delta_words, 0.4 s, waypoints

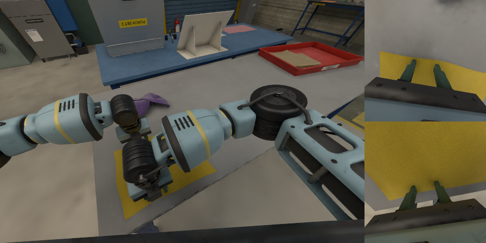R -83 473 111, 4 100 -7, 89 -1 45, 46. L -179 472 303, -4 100 9, 90 -1 43, 46. Base. Head -3 48. Camera 487, 0 74 67, 100 0 0

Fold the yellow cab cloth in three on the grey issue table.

R right 1 down 3 tipaway 0 close 3 L down 3 close 3 B500500500 E497500
